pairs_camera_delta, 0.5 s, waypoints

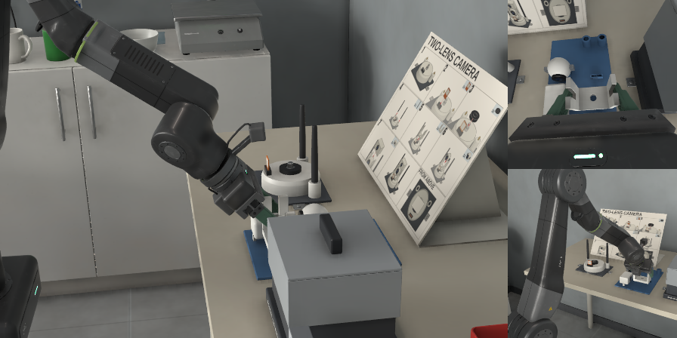R 45 86 1378, 70 61 37, 14 39 -91, 70. Camera 698, -3 -92 -39

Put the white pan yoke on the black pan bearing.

position x=+7 y=-85 z=+64 rotation rx=+0.0 ry=+0.1 rz=-0.1 grip=-9
